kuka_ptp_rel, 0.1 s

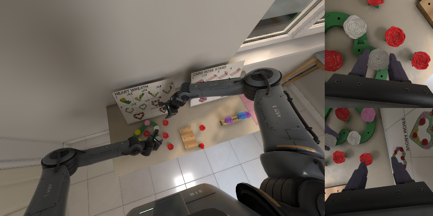R joints 78 34 -118 93 -39 -1 -122, 454 -116 123, 1 34 -94, 100 -4 0, 57. L joints 51 26 -112 102 -22 -42 -95, 301 -9 41, 22 -36 -91, -80 -60 4, 44. Torso joints 585. Base. Camera 214 -16 892, 35 -10 -93, -28 -96 0

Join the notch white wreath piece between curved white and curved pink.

L: PTP_REL {A1 -0.05, A2 0.12, A3 -0.31, A4 0.03, A5 0.80, A6 -0.13, A7 -0.52}
L: GRIP(34.9)
